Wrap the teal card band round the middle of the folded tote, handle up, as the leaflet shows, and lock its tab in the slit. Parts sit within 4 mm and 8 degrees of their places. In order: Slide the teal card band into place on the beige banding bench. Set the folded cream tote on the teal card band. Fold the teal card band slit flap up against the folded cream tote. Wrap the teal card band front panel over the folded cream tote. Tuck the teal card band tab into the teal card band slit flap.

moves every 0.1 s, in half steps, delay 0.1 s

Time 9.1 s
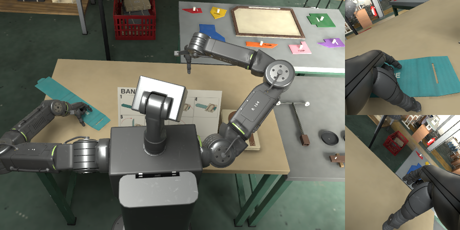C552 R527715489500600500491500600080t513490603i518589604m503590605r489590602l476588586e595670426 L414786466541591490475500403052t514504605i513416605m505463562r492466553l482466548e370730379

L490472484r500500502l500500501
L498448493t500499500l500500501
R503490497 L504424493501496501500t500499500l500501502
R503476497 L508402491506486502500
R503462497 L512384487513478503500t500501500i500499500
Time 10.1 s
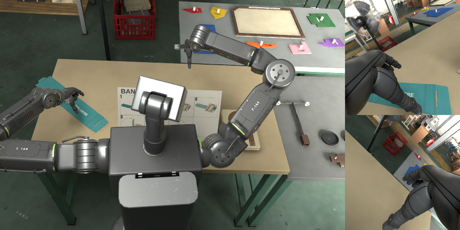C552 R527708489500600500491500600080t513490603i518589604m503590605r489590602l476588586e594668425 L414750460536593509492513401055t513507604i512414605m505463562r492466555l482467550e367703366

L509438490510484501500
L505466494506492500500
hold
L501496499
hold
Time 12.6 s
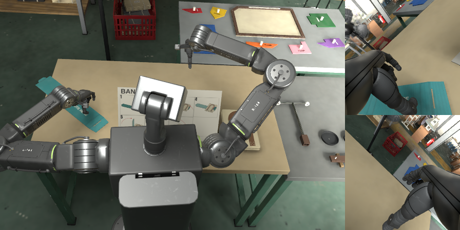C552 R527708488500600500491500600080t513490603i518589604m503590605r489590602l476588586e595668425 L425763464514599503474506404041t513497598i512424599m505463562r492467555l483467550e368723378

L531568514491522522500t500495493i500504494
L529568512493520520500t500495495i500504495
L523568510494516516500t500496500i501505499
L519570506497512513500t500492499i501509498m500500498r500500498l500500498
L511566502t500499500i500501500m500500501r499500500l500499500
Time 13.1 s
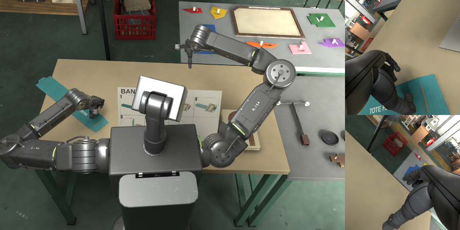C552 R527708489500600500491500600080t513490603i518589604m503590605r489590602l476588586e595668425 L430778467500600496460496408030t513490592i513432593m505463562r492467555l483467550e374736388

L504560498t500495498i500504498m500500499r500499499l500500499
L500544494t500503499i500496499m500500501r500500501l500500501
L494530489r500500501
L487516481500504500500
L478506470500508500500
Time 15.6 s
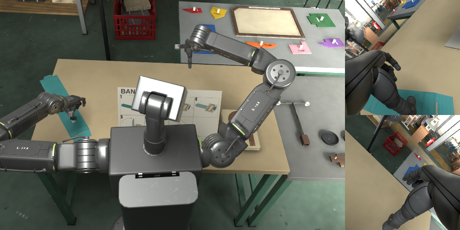C552 R527708488500600500491500600080t513490603i518589604m503590605r489590602l476588586e595668425 L414761456515599505468509406039t513496596i513424598m505463562r492467556l482467550e367704367

L498430517509456481500t500502503i500498503
L500432516507458483500t500502502
L499444513506464484500t500503503i500498503
L499456510505474488500i500499502
L499472507504484493500
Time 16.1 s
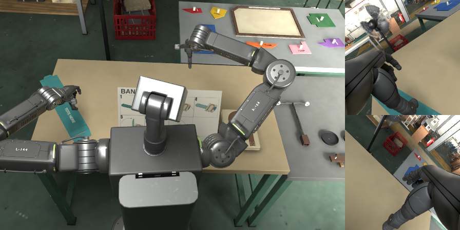C552 R527708488500600500491500600080t513490603i518589604m503590605r489590602l476588586e595668425 L414747460524596516499516401045t513500601i513421602m505463562r492467556l482467550e368699364

hold
L501496499
hold
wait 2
Ri499500500m500494500r500499500
Ri497500500m500472495r500483501l501493503
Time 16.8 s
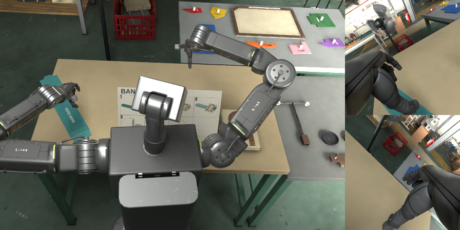C552 R527708488500600500491500600080t513490603i518589604m503590605r489590602l476588586e595668425 L413745460525595518505517402046t513501602i513421603m505463562r492467556l482467550e368699363

Ri496500500m501453477r501456489l503469505
Ri496500500m502456463r502447464l506449489
Rm502475466r502464455l505454465
Rr501486467l504476460
Rm500498493r501499485l501496475
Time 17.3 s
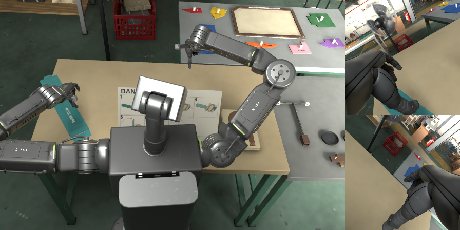C552 R527708488500600500491500600061t513490603i513588604m505538572r491535571l482537576e595668425 L413745460525595518505517402046t513501602i513421603m505463562r492467556l482467550e368699363

Rm500500495r500500496l500500493
Rr500500497l501500498
B493497500
Rr500500499l500500499 B481491500
B469484499
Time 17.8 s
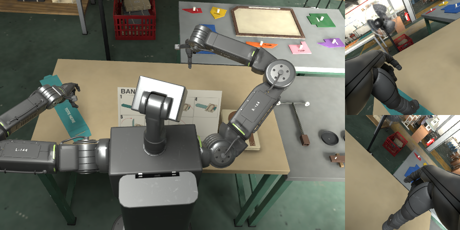C552 R527708488500600500491500600060t513489603i513588604m505537562r492533556l483532551e595668424 L414745460526595518505517402046t513501602i513421603m505463562r492467556l482467550e369699362

Rl500501499 B459479499
B451475499
B447473499
B448474499
B452476499
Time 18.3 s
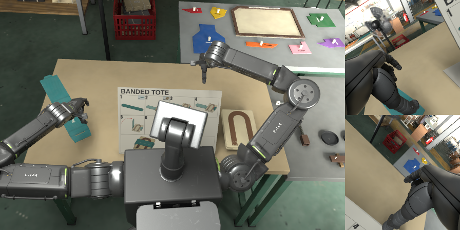C552 R542707465500600500491500600060t513489603i513588604m505537562r492534556l482533550e609668402 L428745438525595518504517402046t513501602i513421603m505463562r492467556l482467550e382698341

B459480499
B470485499
B482491500
B494495500
B499492500
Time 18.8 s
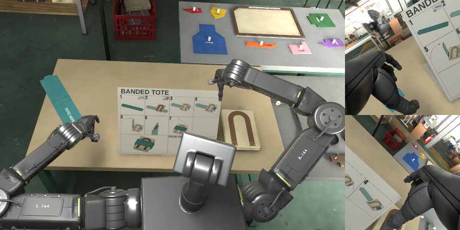C552 R554707446500600500492500600060t513489603i513588604m505537562r492534556l482533550e620668383 L440744419525595518504518402046t513501602i513421603m505463562r492467556l482467550e394699323

B499482499
B497471498
B495460497
B494451497
B493445497
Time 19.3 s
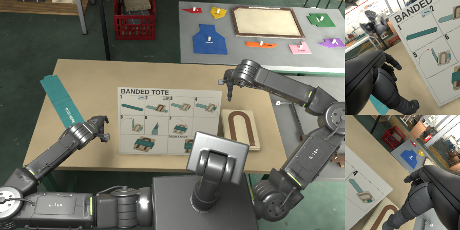C552 R566708447500600500492500600060t513489603i513588604m505537562r492534556l482533550e634668382 L452745420526595518504517402046t513501602i513421603m505463562r492467556l482467550e406699323

B493440497
B493436497
B492435496
B492435496
B493437496
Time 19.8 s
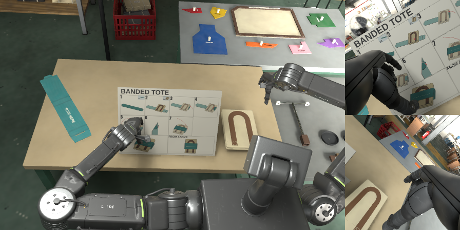C552 R601708445500600500494500600060t513489603i513588604m505537562r492534556l482533550e667668380 L487745419526595517502517402046t513501602i513421603m505463562r492467556l482467550e439699323

B493441497
B493448497
B495456497
B496464498
B497474499
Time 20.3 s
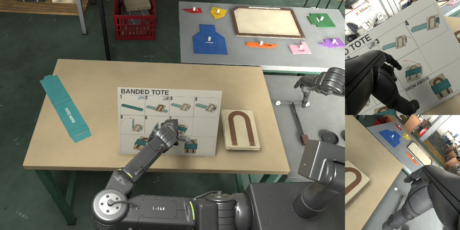C552 R634708442500600500495500600060t513489603i513588604m505537562r492534556l482533550e698668377 L520745418526595517501517402046t513501602i513421603m505463562r492467556l482467550e470699323

B498485499
hold
hold
hold
hold
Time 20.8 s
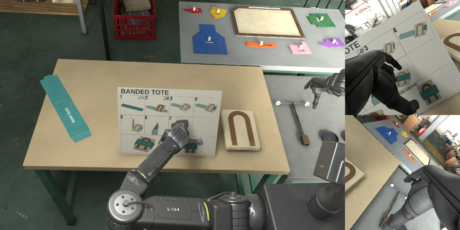C552 R642708442500600500495500600060t513489603i513588604m505537562r492534556l482533550e706668376 L527745418526595517501517401046t513501602i513421603m505463562r492467556l482467550e478699323

hold
hold
R499500499499500501500
R486504498495502509500
R470508498490504520500
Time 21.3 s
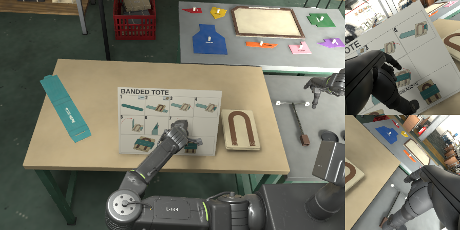C552 R641708442500600500495500600060t513489603i513588604m505537562r492534556l482533550e706668376 L527745418526595517501517402046t513501602i513421603m505463562r492467556l482467550e477699323

R452512500482506535500e491510519
R431516500473512551500e486514525
R411514501463516566500e481520534
R393506504454524582500e477528541
R377492512444534594500e475536547
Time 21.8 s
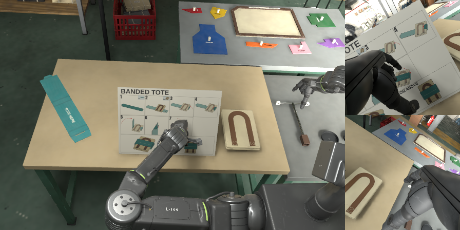C552 R629710442472595486499514599060t513489603i513588604m505537562r492534556l482533550e704670380 L527745418526595517501517402046t513501602i513421603m505463562r492467556l482467550e477699323

R371476525432544608500e469544553
R372460545420554618500e467554556
R385446572406566628500e464566559
R408442608392578634500e460578561
R431458645374590642500e452596564
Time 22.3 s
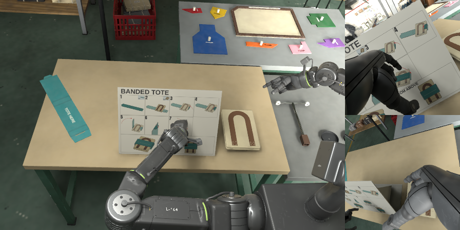C552 R600703448410534472499562579060t513489603i513588604m505537562r492534556l482533550e697679391 L526745418526595517501517402046t513501602i513421603m505463562r492467556l482467550e477699323

R448508670360598646500e436618566
R455582666350602643500
R466634632346600636500
R494614585346594636500e445632526
R540542549353588645500e472582510
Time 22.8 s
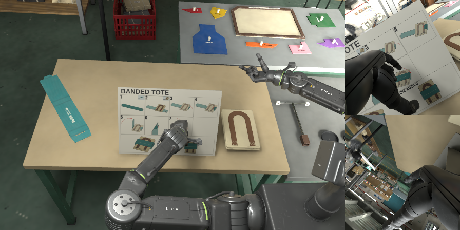C552 R587705483433448553446583513060t513489603i513587604m505537562r492534556l482533550e683703405 L526745418526595517501517401046t513501602i513421603m505463562r492467556l482467550e477699323

R585466527362586656500e496528502
R618428514369590667500e513486498
R629432493368594671500e514464496 Le499508504
R617462467364594663500e511458496
R592508450365586635500e510462495
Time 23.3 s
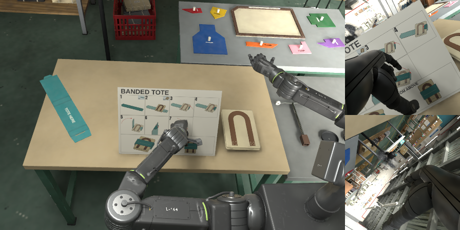C552 R606705492522515596403492523060t513489603i513587604m505537562r492534556l482533550e682710405 L526745418526595517501517402046t513501602i513421603m505463562r492467556l482467550e477699323

R563560449374562591500e500474500
R539600459386532554500e497492500
R522618472400504532500e489506504
R511614478415488527500e488516505 Le500504503
R507598483430484528500e486518504
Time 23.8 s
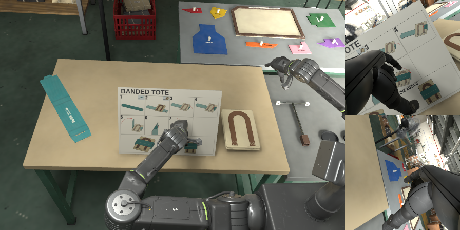C552 R619721482515593533437483576060t513489603i513587604m505537562r492534556l482533550e683706405 L526745418526595517501517402046t513501602i513421603m505463562r492467556l482467550e477699323

R503576484442484532500e488518505 Le500504503
R503558487452486533500e488516505
R502542489464490532500e490516505
R501528493471494530500e492510503
R502520494478496525500e493512502
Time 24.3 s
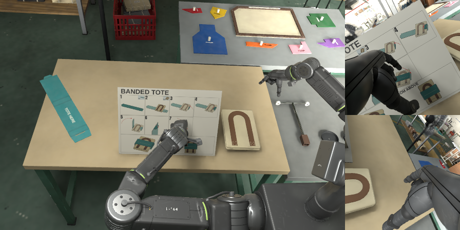C552 R619738478492599491430501572060t513489603i513587604m505537562r492534556l482533550e681710406 L526745418526595517501517402046t513501602i513421603m505463562r492467556l482467550e477698323

R503512497484496521500e493506502
R503508497490498515500
hold
hold
hold
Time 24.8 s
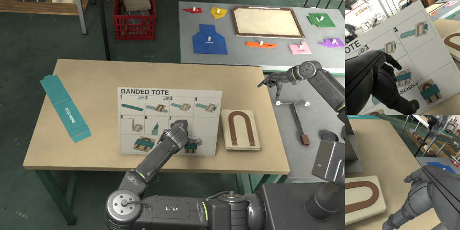C552 R619741477478595479429499570060t513489603i513587604m505537562r492534556l482533550e680711406 L526745418526595517501517402046t513501602i513421603m505463562r492467556l482467550e477698323

hold
R497506500 L527504500499490499500t500501501i500499501
R493516502t500501500i500501500 L557510502497480497500t500502502i500498502
R488528505 L587516505496468496500
R483536507t500502501i500499501 L600516508494462495500t500501502i500499502
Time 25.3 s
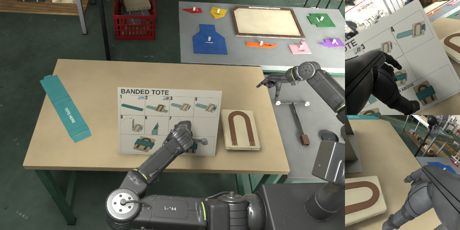C552 R618742477478595479429499570059t513490603i513588604m505537562r492534556l482533550e680712406 L532746418526595517507516401049t513502603i512419604m505463562r492467556l482467550e477703326

R483534504 L590512507496464496500t500501501
R487528502 L573508505498472496500e535602603
R490522499501500501500 L562506502497478497500e525536586
R492520501 L555504501497482497500e516472578
R492518501t500501501i500501500 L552504501497482497500t500501500i500498500e512426577
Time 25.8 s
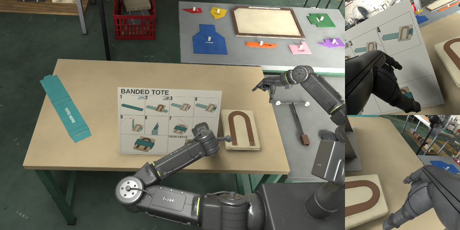C552 R614749479477595479429499570056t513492604i513585605m505537562r492534556l482533550e676715407 L549749420525595520530512405050t513504604i512418606m505463562r492467556l482467550e481727347

R492520501 L550506501497482497500e515394577
R492520501e489508501 L548508503497482497500t500501500e526380579
R493522499 L547508501496480499500e536376580
R494522500 L544508502496480499500e552380578
R493522499 L552508501496478499500t500501500e576378586
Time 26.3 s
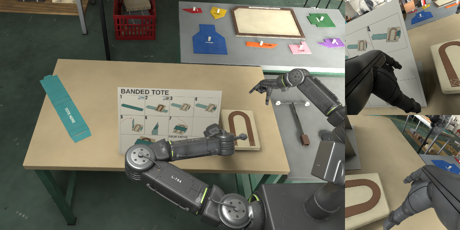C552 R612754480477595479429498570056t513493604i513586605m505537562r492534556l482533550e674717407 L560751421525595521542509410052t512505604i512416605m505463562r492467556l482467550e486708364

R491532498 L574512504494470498500i500499500e620364606
R491542498 L593518507494462498500t500502500i500498500e666366617
R494548498 L602528515494456498500e690394611
R497548497 L593540521494458498500e681432588
R497544495 L561556527496470496500e640468559
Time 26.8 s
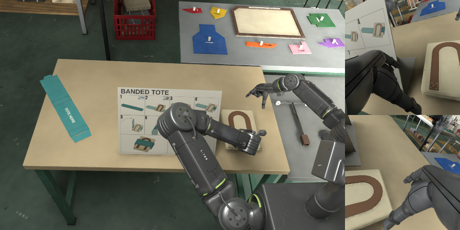C552 R611762480477595479429498570055t513493604i513586605m505537562r492534556l482533550e672720407 L577755423522595523563504423055t512507604i512415605m505463562r492467556l482467550e512681385

R495536493 L525568532497482497500e594494538
R495528493 L496566531e547514525
R495520493 L485554526e517524517
R498510496 L487534515
L493514505500500500500
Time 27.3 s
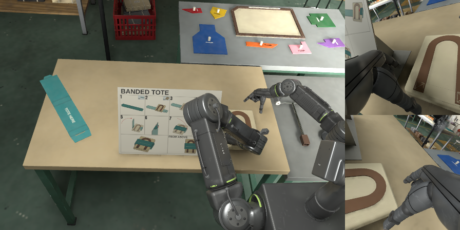C552 R610769479477595479429498570055t513493604i513586605m505537562r492534556l482533550e671724407 L581768429520595523572502430055t512507604i512414605m505463562r492467556l482467550e532679394

hold
L500500497
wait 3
R498498496
hold
R498498496
hold
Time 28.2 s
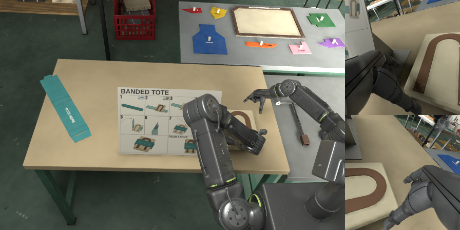C552 R610769479477595479429498570055t513493604i513586605m505537562r492534556l482533550e671724407 L580770430520595523572502430055t512507604i512414605m505463562r492467556l482467550e532680395

hold
R497514495 L497514503
R495530493 L493528507
R494540492 L494540510
R494540492 L496540510501498499500
R494538489 L499538507
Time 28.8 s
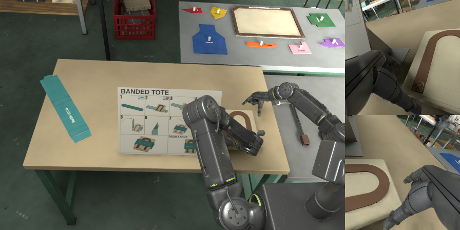C552 R609774479477595479429498570055t513493604i513586605m505537562r492534556l482533550e670727406 L579774431520595523572502430055t512507604i512414605m505463562r492467556l482467550e532683396

R494534489 L503534505e515524513
R492524488 L506524505500500500500e515518510
R492516488 L510516506e513514509
R494508489 L506508505e509510505
hold
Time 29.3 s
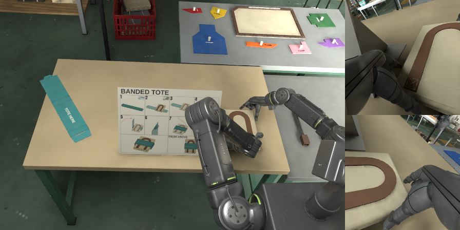C552 R607781477477595479429498570055t513493604i513586605m505537562r492534556l482533550e670730406 L580780433520595523572502431055t512507604i512414605m505463562r492467556l482467550e534688398

hold
Rt500498500i500497501 Lt500497500i500504500
Ri500495499 Lt500495499i500506498
Lt500495498i500506497
Rt500502500i500499500 Lt500496498i500504497
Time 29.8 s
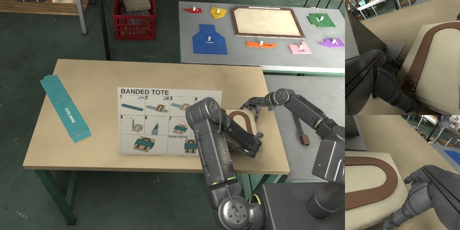C552 R607781477477595479429498570055t512492604i513582605m505537562r492534556l482533550e670730405 L581781433520595523572502431050t512504604i512420604m505463562r492467556l482467550e535689399

Rt500508502i500497502m500500499r500500499l500500499 Lt501495502i500505502r500500499l500500499
Rt500513503i500491503m500500497r500500497l500500498 Lt501491503i500509504m500500497r500500498l500500498
R500496497t501514502i501487501 L501496499t501488503i501512503r500500497
R500486497t501514502i501487501m500500497l501500498 L501486499l501500498
R500474497m500500497r500500498l501500498 L501474499t502488501i502512499m500500497r500500498l501499498
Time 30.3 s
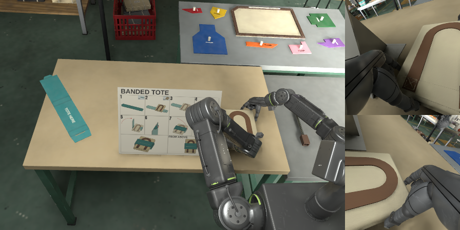C552 R607781477477595479429498570049t512496605i512580606m505537559r492533553l482533548e670730405 L581781433520595523572502431046t512501605i512422605m505463560r492467553l482467548e535689399

R498460496i501488501r500500498 L503462497r500500498
R500456494500498500500m500500497r500500498l500500498 L505456494501498499500i501510499m500500497r500500498l500500498
R501458490499496499500t503511501r500500498l500500498 L508458488500496500500m500500497r500500498l500500498
R502466486499494499500 L512464484500494500500r500500498e511476494
R502478486499494501500m500500498r500500498l500500498 L510476485500494500500
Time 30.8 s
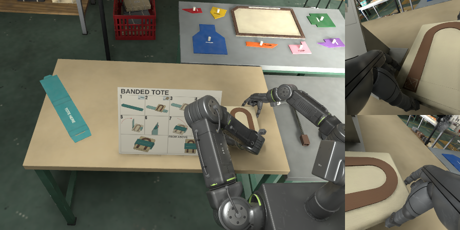C552 R607773476478595479428499569049t511497605i512579606m505537555r492533550l482533545e672727406 L581773432520595524573501432045t512501605i512423604m505463555r492467550l482467545e534684397

Lm500499498r500499498l500500498
hold
Rt503512502m500501499r500501499l500501499
R500498497
Lr500499499l500499500
hold
Rr499501499l500501500 B499502498
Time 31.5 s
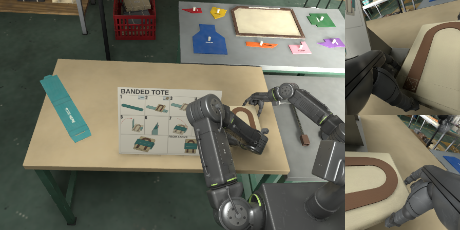C552 R607771475477595478426498568049t511497605i512579606m505538553r492534548l482534543e673727406 L582771431520595524575501433045t512501605i512423604m505462553r492466548l482466543e535682396

B495506491
Lr499499499l500499499 B490513482
B485521472
Rr500501499 B480528463
B476534455
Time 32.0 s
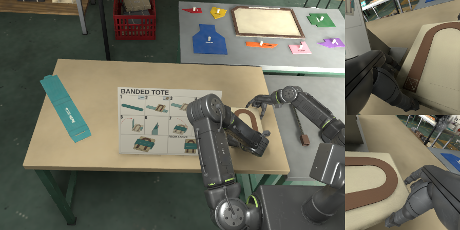C552 R611772471476595479430498571049t511497605i512579606m505538553r491535547l482535543e673726398 L584771428521595523571501430045t512501605i512423604m505462553r491464547l482465543e534682396

B473540447
B470545440
B467549435
B464553430
B463556427
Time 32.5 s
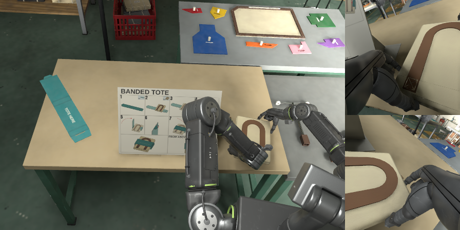C552 R621771451472595485446498584049t511497605i512580606m505538553r491536547l482535543e666727367 L586771415525595518555501416045t512501605i512423604m505462553r491464547l481465542e530682394

B462557425
B462558423
R497500500499500499500 B462558423
Rt504511502i500488501 B463557425
R496498499 B464554429
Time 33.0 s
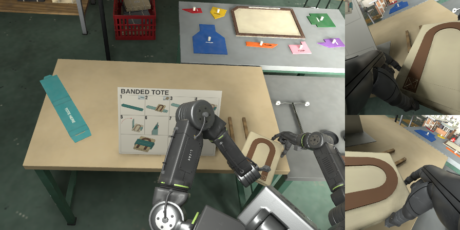C552 R628771421469595493473498596049t511497605i512580606m505538553r491536547l482535543e648727329 L584771397529595510529501404045t511501605i512423604m505462553r491464547l481465542e525682392

B466551433
B468547437
B471543443
B474537451
B478530459
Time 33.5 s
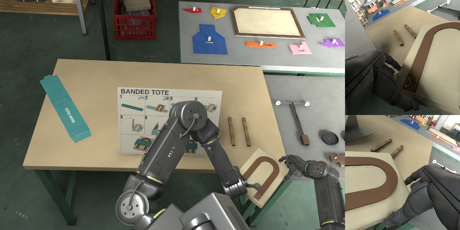C552 R627771395469595500497499600049t511497605i511579606m505538553r491536547l482535543e623726301 L578771382531595502504501400045t511501605i512423604m505462553r491464547l481465542e520682392

B483524467
B488517476
B493510486
B497504495
B496503500
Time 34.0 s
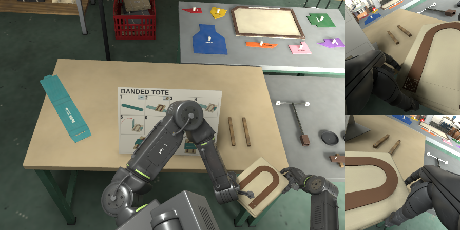C552 R625771384469595504508499600049t512497605i511579606m505538553r491536547l482535543e610726290 L574771376531595499493501400045t511501605i512423604m505462553r491464547l481465542e518682393

B492506500
Lt502490501i502511500 B488511499
B483516498
B478520497
B474524496
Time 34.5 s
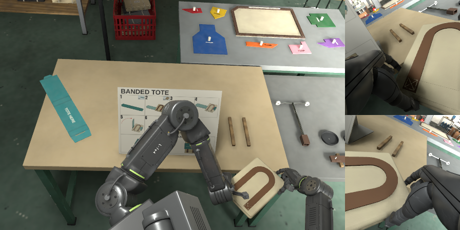C552 R619771383469595504509499600049t511497605i511579606m505538553r491536547l482535543e603726289 L568771376531595499493501400045t512501605i512424604m505462553r491464547l481465542e511682393

B470527496
B466531496
B463534495
B459537494
B456540494
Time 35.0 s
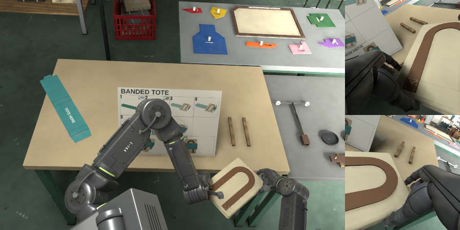C552 R597771382469595505510499599049t511497605i511579606m505538553r491536547l482535543e580726288 L546771376531595498491501400045t512501605i512424604m505462553r491464547l481465542e490682393

B454542494
Rt503511501i502488501 B452544494
B449546493
B448548493
B447548493
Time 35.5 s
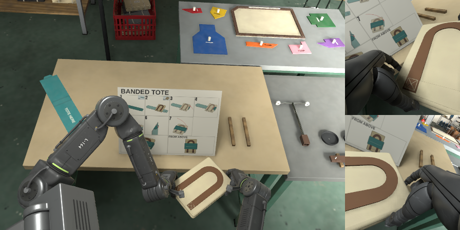C552 R565772381469595505513499599049t511497605i512579606m505538553r491536547l482535543e545726288 L514771376531595497489501401045t512501605i512424604m505462553r491464547l481465542e458682395

B446549493
B446549493
B447549493
B448548493
B448547493
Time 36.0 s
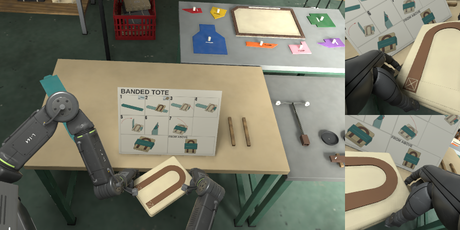C552 R527771381469595506516498599049t511497605i512579606m505538553r491536547l482535543e506726288 L476771377531595497486501401046t512501605i512424604m505462553r491464547l481465542e421682397

B450546493
B452544493
B454542494
B457539494
B460536495
